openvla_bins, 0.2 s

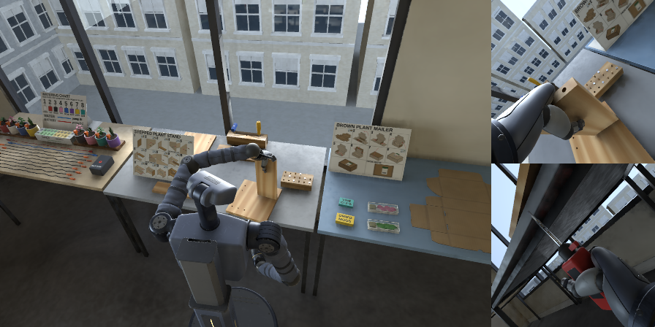R -26 427 1918, -86 -34 39, 49 -78 40, 0, tips 24 33 125, 21 47 112, 6 33 95, -8 33 95, -26 44 104. L 110 24 1728, 7 74 67, -49 61 -62, 20, tips 20 -25 124, 21 -60 125, 8 -60 124, -12 -58 120, -29 -57 109. Base. Camera 2225, -8 -74 -67

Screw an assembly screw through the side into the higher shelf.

128 128 128 128 128 128 0 128 128 128 128 128 128 128 128 128 128 128 128 128 128 128 128 128 128 128 128 128 120 126 135 128 128 120 128 127 120 128 128 120 129 127 115 129 128 128 128
